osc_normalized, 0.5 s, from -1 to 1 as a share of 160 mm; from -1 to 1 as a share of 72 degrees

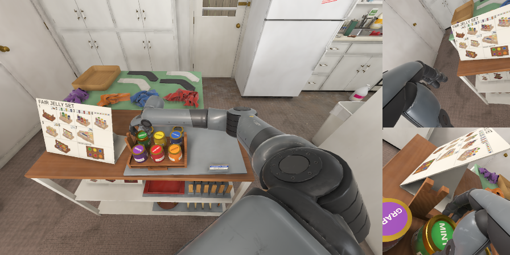R 675 -119 122, 0 -1 -100, 78 62 -1, 65, tips 16 5 124, 27 87 125, 6 87 125, -13 40 66. L 416 421 444, 0 0 -100, -100 0 0, 96, tips 17 13 122, 29 -106 123, 6 -107 125, -18 -107 121. Base. Head -35 46. Camera 117 -46 693, 57 -40 -72, -57 -82 0

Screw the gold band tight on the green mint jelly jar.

[0.000, 0.003, -0.054, 0.000, 0.000, -0.386, 0.03, 0.014, 0.199, -0.028, -0.007, -0.098, -0.006, 0.000, -0.090, -0.013, 0.001, -0.001, -0.028, 0.000, 0.000, 0.000, 0.000, 0.000, 0.000, -1.00, 0.000, 0.000, 0.000, 0.000, 0.000, 0.000, 0.000, 0.000, 0.000, 0.000, 0.000, 0.000, 0.000, 0.000, 0.000, 0.000, 0.000]
